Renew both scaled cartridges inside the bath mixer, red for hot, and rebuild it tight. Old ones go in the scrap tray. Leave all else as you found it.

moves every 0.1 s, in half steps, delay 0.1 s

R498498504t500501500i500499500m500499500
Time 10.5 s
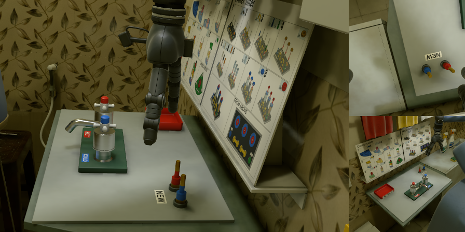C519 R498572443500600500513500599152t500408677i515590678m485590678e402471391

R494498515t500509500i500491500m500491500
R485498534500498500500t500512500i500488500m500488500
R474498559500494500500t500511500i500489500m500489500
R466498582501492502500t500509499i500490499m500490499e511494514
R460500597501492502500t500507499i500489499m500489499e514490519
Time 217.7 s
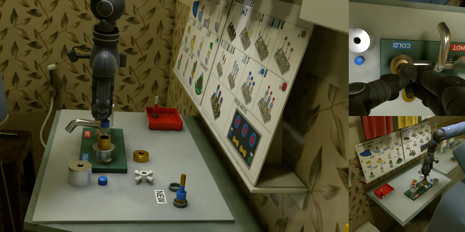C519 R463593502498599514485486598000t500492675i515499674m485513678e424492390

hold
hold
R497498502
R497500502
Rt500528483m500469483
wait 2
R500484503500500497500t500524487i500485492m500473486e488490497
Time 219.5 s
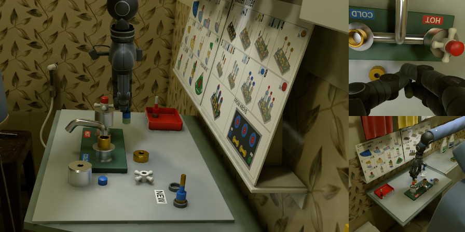C519 R474594529506599514484487598000t500491676i515500675m485513678e441487414

R538514594e552510583
R538514594e548512584
R538514594e545512584
R537516597e542512586
R536514595
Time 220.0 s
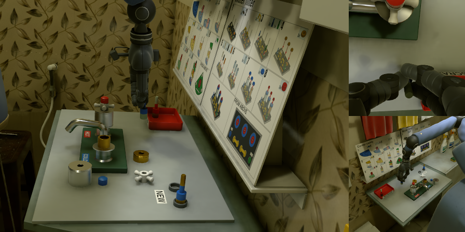C519 R485599554506599514484487598000t500491676i515500675m485513678e455488439

R536514593
R534514587
R527512570m500482491e522514563
R518508551e513510545
R509502526e507508520
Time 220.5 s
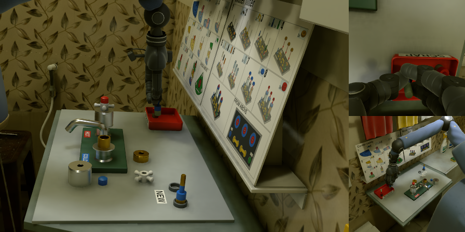C519 R494603577506599514484487598000t500491676i515500675m485513678e463492462

R502500509e504506502
hold
hold
R498512501
R498524501
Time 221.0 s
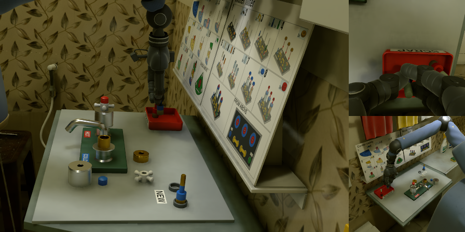C519 R495604580506599515484487598000t500491676i515500675m485513678e464492465

R498532501
R500530503
R497524502
R497516502t500510496i500496498m500486494
Rt500503498i500498499m500495498
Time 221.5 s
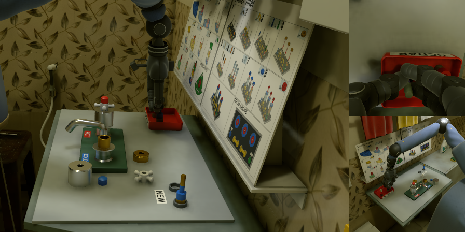C519 R496612580506599514484487598000t500491676i515500675m485513678e467497465

R500500503t500499500i500501500m500501500
Rt500498500i500502500m500502500
Rt500497500i500504500m500503500
Rt500496500i500505500m500503499
Rt500490500i500515502m500509499
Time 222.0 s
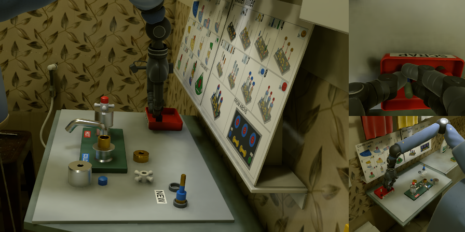C519 R496613580506599515484487598000t500488676i515502675m485516679e467498465

Ri500515502m500507499
Ri500513502m500505500
Ri500507501m500499500
Ri500504501
Rm500497500
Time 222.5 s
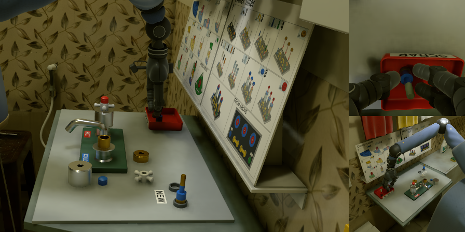C519 R496613580506599515484487598019t500479676i515518677m485523678e467498465

hold
hold
R497480502500500497500e492488496
R497462502501500494500t500495500i500505500m500505500e486476495
R497448500501500494500t500494500e483470490
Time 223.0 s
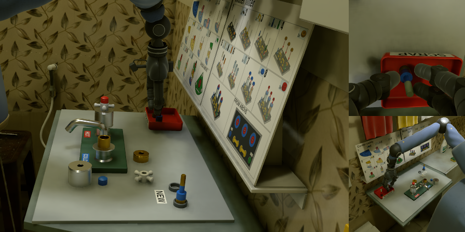C519 R496611580508599515484486598019t500479676i515520678m485520678e466497465

R499444496501500494500i500505500e483470488
R503454478501500494500e483476473
R507470455499500496500e482484456
R510480430e482492436
R513484410e479496421
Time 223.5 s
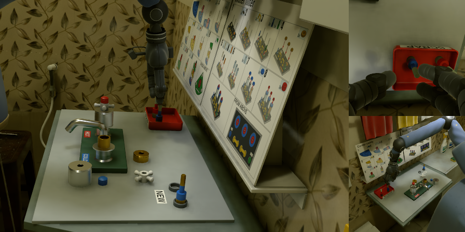C519 R497600573512598515483487598030t500473676i515526678m485525678e461489459

R513488400497500500500e476500413
R515492399e472502416
R515494399e472504419
R515496399e470504420
R515498399497502500500e468506424
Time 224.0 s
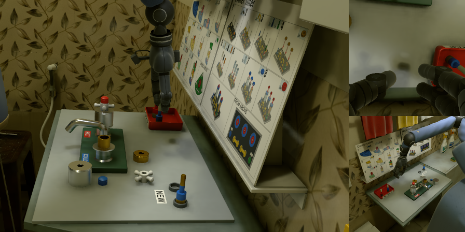C519 R501598546513598515483488598030t500473676i515526678m485525678e454488436

R515500399e467510425
R515500399497500500500e465512426
R515500399e465512429
R515502399496500501500e464512432
R515502399e462512436
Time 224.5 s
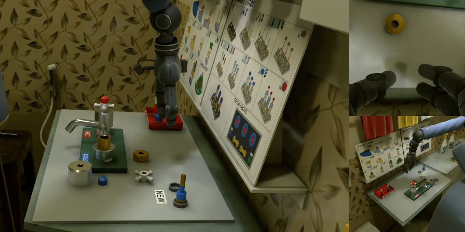C519 R505598518513598513483489598030t500473676i515526678m485525678e444490415

R515502399e461514437
R515500399e460514440
R515502399497502500500
R515504399
R515506399496500498500e462518449
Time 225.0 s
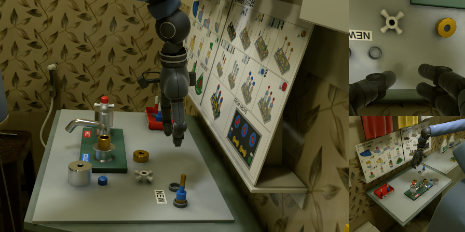C519 R510599491513598512484490598030t500473676i515526678m485525678e433493398

R513504400e463516453
R513502403e463514457
R514504408497500500500e467514462
R511504427
R507502450497502500500
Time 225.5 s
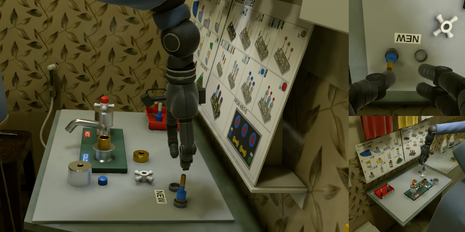C519 R514601464513599511483492598030t500473676i515526678m485525678e423497386

R504500475
hold
hold
hold
R497512500
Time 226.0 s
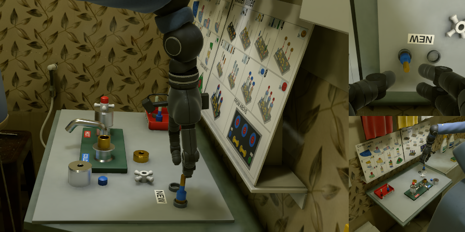C519 R515602459513599510484492598030t500473676i515526678m485525678e421498383

R497530500
R497550500
R497558500e512530493
R497560500e512530493
R497550502t500503500i500496500m500496500e511526494
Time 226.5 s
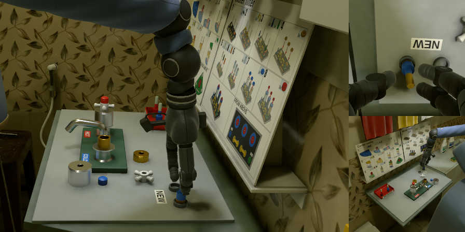C519 R515614459513599510484493598030t500473676i515526678m485525678e423503382

R497536502t500504500i500495500e509524496
R498520501m500496500
R500508503t500501500i500499500m500499500
Rt500507498i500494498m500494498
Rt500502500i500498500m500498500
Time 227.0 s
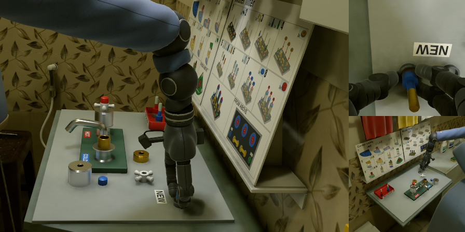C519 R515621459513599510484493598022t500476676i515521678m485522678e425507381

Rt500507498i500494499m500494499
Rt500502501i500498501m500498501
Ri500497501m500497501
Ri500499500m500499500
Rt500508496i500493497m500493497
Rt500516492i500488494m500488494
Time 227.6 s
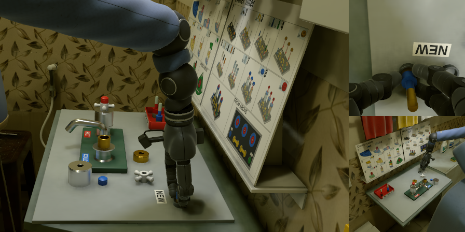C519 R515621459513599510484492598013t500481676i515517678m485517678e425507381

Rt500518491i500487494m500487494
Rt500518493i500486495m500486495
Rt500517493
hold
hold
R498486501
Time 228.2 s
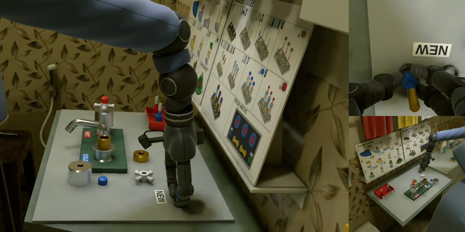C519 R515621459513599510484493598008t500484675i515515677m485515677e425507381

R497476502
R488470511
R477468522
R457466537
R439466553e490480503
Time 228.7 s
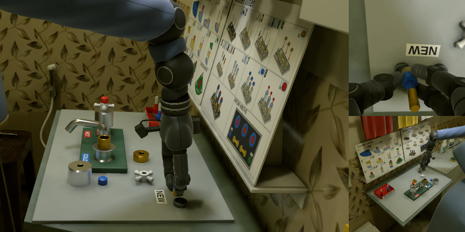C519 R511615462514599510484493598008t500484675i515515677m485515677e423505381

R428466564e491476504
R422466570e493476508
R420468570e494478509
R420470570e497478512
R420468570e499476516
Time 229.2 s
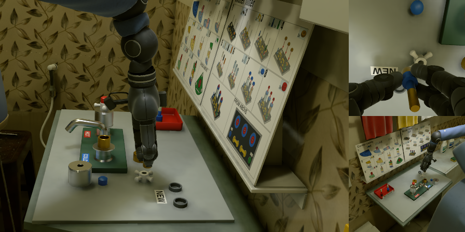C519 R492607478514599509484493599008t500484675i515515677m485515677e421498383

R418470571e503478518
R418474571e505474524
R421476568e506474525
R433482560e510480523
R446488548e509486518
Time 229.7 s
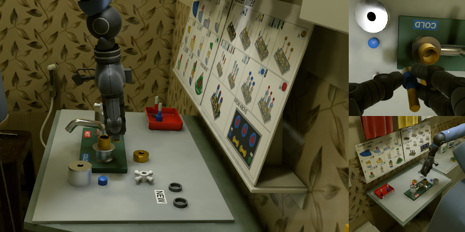C519 R471601496514599509484493599008t500484675i515515677m485515677e422490390

R465494533
R480500520
R492500509
hold
hold
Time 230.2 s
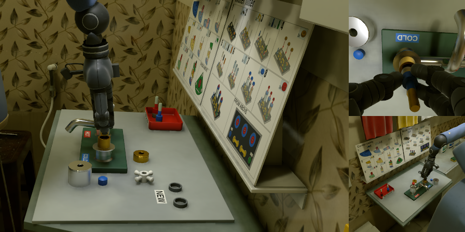C519 R465601502514599510484493598008t500484675i515515677m485515677e424487394

R498498501501500502500
R500500503504498505500
R500504503504498505500
R498508501
R497508502
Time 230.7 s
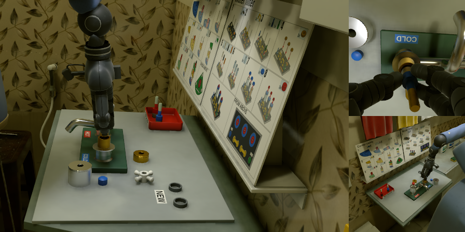C519 R465602501511599512484490598008t500484675i515515677m485515677e424489392

R498508504
R498508504
R498510501
R498512501
R498514501
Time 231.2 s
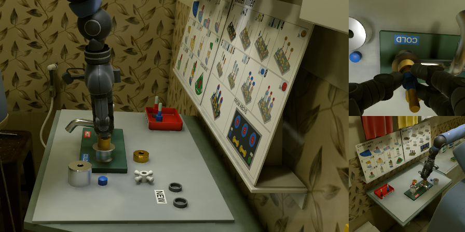C519 R465604502511599512484490598008t500484675i515514677m485515677e425490392

R498514501
hold
hold
R498502504t500512495i500491497m500489496
R498496504t500504499i500497499m500496499
Rt500499500i500501500m500501500
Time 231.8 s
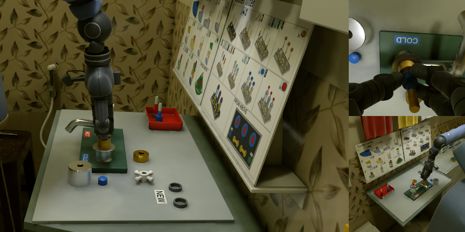C519 R465605502511599512484490598008t500484675i515514677m485515677e425491392

R498496501t500498500i500502500m500502500
R500488503499500506500t500497500i500503500m500503500
R500476503498500514500t500497500i500504500m500504500e499488508
R501466502495500516500e499478516
R502466496492502516500e501476522
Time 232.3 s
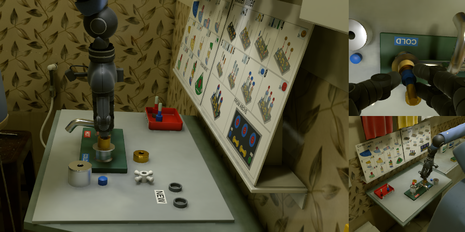C519 R465602502505599511484490598016t500480675i515518677m485520678e425490393

R501476492489502508500t500498500i500503500m500502500
R503488488487500502500t500497501i500503501
R502498489487500500500t500497501i500503501m500502500
R501504492489500498500t500497501
R500510497
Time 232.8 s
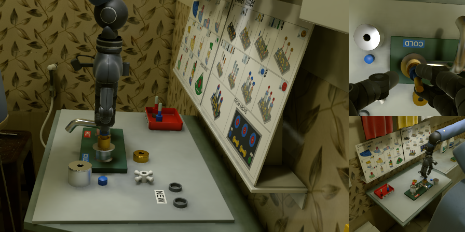C519 R466598498500600501485499599023t500477676i515522678m485522678e426483399

R498514501i500501500
R497520502
R498526501i500502501m500502501
R498530501i500504502m500503502
R497530502i500505502m500504503
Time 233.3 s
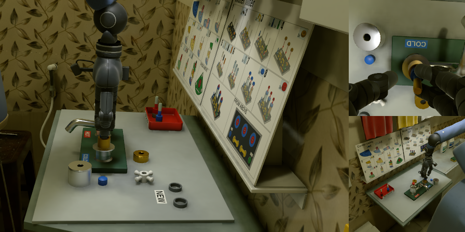C519 R466601498500600500485500599022t500475676i515520676m485521676e428484401

R497530502i500506503m500505503
R497528502m500505503
R497528500i500507503m500506503
R497530500i500508504m500507504
R499530498
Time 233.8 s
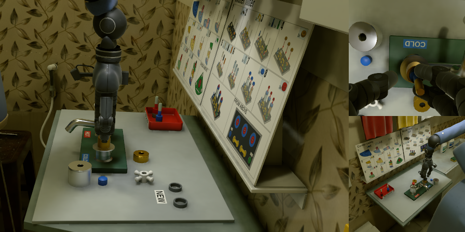C519 R466604499500600501485499599022t500475676i515520676m485520676e430487400

Ri500510505m500509505
Ri500511506m500510506
Ri500512506m500511506
R499526498m500512506e513502510
R499514498i500513506m500512506e507494512
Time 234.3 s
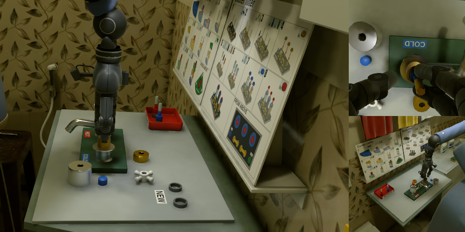C519 R466604499500600502485498599022t500475676i515520676m485520676e430487400

R497496500i500513506m500513506
R497470502i500513505
R496446505t500496500i500514503m500514503
R496432505t500490500i500507498m500507498e472464503
R499440506i500501496m500502496e475468503
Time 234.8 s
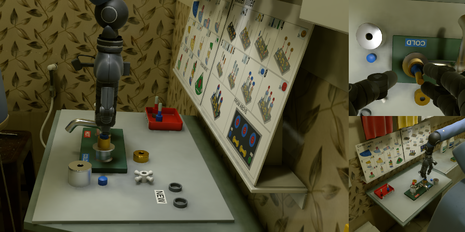C519 R466596498500600500485500599038t500474676i515535682m485534682e427483401

R510462510i500498496m500498496
R526488518
R540518527i500499499
R548540534
R555558537
